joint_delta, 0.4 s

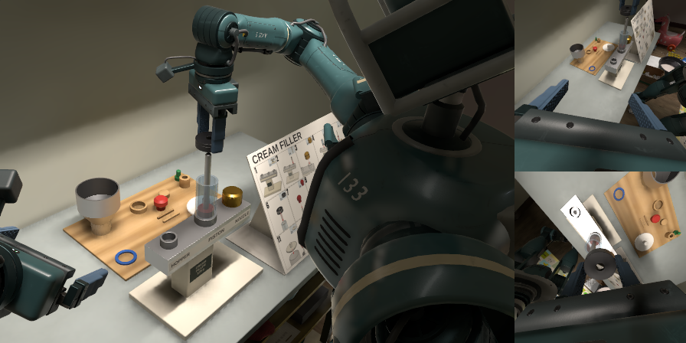R joints 110 65 -86 125 -71 103 26, 343 -253 362, 0 -1 -100, 59 -81 1, 52. L joints 52 40 -26 103 -75 87 -55, 457 119 374, 1 -83 -56, -96 15 -24, 110. Torso joints 451. Base. Camera 209 496 761, 4 -85 -52, -99 -11 10

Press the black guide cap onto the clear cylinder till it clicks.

R480482495521481471533494 B500500500
